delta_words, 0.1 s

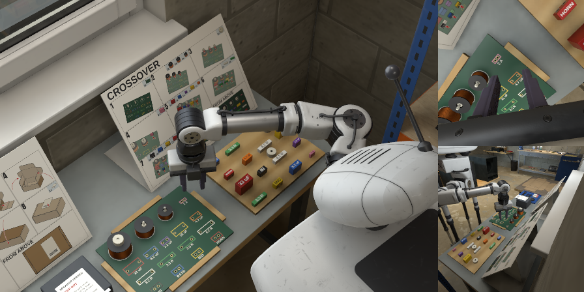R -63 1322 954, 0 100 0, 99 0 14, 34. Base. Camera 2180, 0 77 63, 100 0 0

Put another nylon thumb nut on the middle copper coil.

R right 44 away 34 ccw 9
